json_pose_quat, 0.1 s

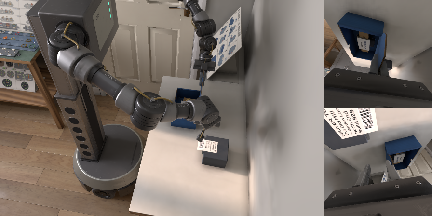R 618 -174 143, 1 57 -82, -100 2 0, 44. L 583 76 145, -2 -57 -82, 100 -2 -1, 3. Base. Camera 542 -981 1156, -10 64 -76, 99 16 0
{"right": {"position": [0.618, -0.174, 0.143], "rotation": [0.212, -0.667, 0.683, 0.208], "gripper": 0.044}, "left": {"position": [0.583, 0.076, 0.145], "rotation": [0.208, 0.681, 0.668, -0.216], "gripper": 0.003}, "base": [0.000, 0.000, 0.000]}

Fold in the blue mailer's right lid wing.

{"right": {"position": [0.597, -0.170, 0.143], "rotation": [0.213, -0.667, 0.683, 0.208]}, "left": {"rotation": [0.209, 0.681, 0.668, -0.217], "gripper": 0.000}}
